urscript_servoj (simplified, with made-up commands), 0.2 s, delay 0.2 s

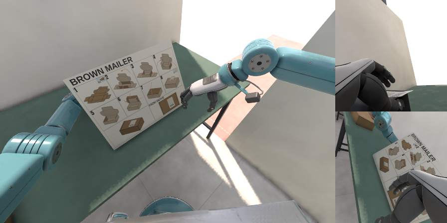R joints 89 56 -80 119 92 -58 -12, 446 -139 155, 0 0 -100, 31 95 0, 70, tips 15 4 124, 21 89 125, 4 89 126. L joints 57 17 -17 31 136 -41 -83, 745 216 87, 53 -71 -46, -70 -6 -71, 42, tips 15 -19 124, 21 -75 125, 4 -75 125. Torso joints 250. Base. Camera 166 -7 513, 60 -6 -80, -9 -100 0
right: servoj([1.5581, 0.9788, -1.3935, 2.0721, 1.6106, -1.0048, -0.2038])
right: rq_move(70)
right: set_thumb([0.015, 0.004, 0.124])
right: set_index([0.021, 0.089, 0.125])
right: set_middle([0.004, 0.089, 0.126])
left: servoj([0.9919, 0.2939, -0.3048, 0.5430, 2.3809, -0.7236, -1.4473])
left: rq_move(145)
left: set_thumb([0.015, -0.019, 0.124])
left: set_index([0.021, -0.075, 0.125])
left: set_middle([0.004, -0.075, 0.125])
set_torso([0.250])
set_base([0.000, 0.000, 0.0000])

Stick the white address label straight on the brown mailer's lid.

right: rq_move(71)
left: servoj([0.9672, 0.3053, -0.3096, 0.5925, 2.3768, -0.7037, -1.4263])
left: rq_move(191)
left: set_thumb([0.015, -0.030, 0.124])
left: set_index([0.021, -0.065, 0.125])
left: set_middle([0.004, -0.065, 0.125])
set_base([0.000, 0.000, 0.0002])
